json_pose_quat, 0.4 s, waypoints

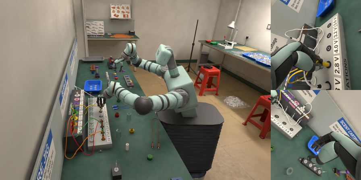R 559 -156 225, 0 0 -100, 98 17 0, 21, tips 13 22 105, 20 56 105, 6 56 105. L 645 155 79, 17 11 -98, -80 59 -7, 0, tips 12 -28 105, 20 -40 105, 5 -41 105. Base. Camera 423 1214 747, -1 -89 -45, -100 -2 5
{"right": {"position": [0.559, -0.156, 0.225], "rotation": [0.000, 0.643, 0.766, 0.002], "gripper": 0.021, "thumb": [0.013, 0.022, 0.105], "index": [0.020, 0.056, 0.105], "middle": [0.006, 0.056, 0.105]}, "left": {"position": [0.645, 0.155, 0.079], "rotation": [0.099, -0.451, 0.887, 0.009], "gripper": 0.000, "thumb": [0.012, -0.028, 0.105], "index": [0.020, -0.040, 0.105], "middle": [0.005, -0.041, 0.105]}, "base": [0.000, 0.000, 0.000]}

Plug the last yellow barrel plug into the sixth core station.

{"right": {"gripper": 0.022, "index": [0.020, 0.057, 0.105]}, "left": {"position": [0.645, 0.155, 0.074], "thumb": [0.013, -0.042, 0.102], "index": [0.019, -0.037, 0.104], "middle": [0.005, -0.036, 0.103]}}
